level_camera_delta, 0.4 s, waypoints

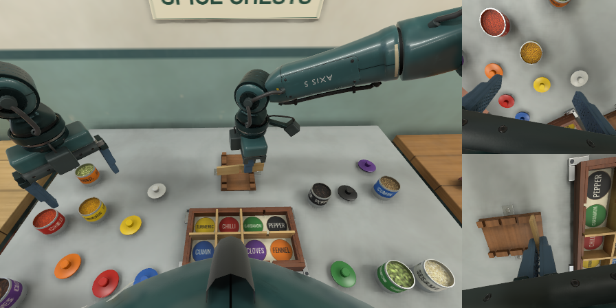R 42 401 345, 0 100 1, 13 1 -99, 4. L -301 351 257, 0 100 0, 71 0 70, 110. Base. Head 0 46. Camera 500, 0 72 70, 100 0 0

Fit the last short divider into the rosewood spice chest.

R514495457498443500496 L500500500 B500500500
